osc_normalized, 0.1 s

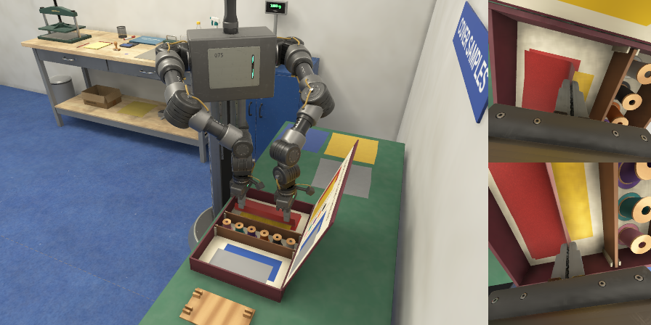R 487 -37 851, 0 0 -100, 83 -56 0, 2. L 593 119 851, 5 7 -100, 82 -57 0, 2. Base. Camera 1513 -232 1752, -82 16 -56, 19 98 0

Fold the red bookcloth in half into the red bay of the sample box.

[0.022, -0.013, -0.029, 0.000, 0.000, 0.000, 0.98, 0.021, -0.013, -0.025, 0.000, 0.000, 0.000, 1.00, 0.000, 0.000, 0.000]
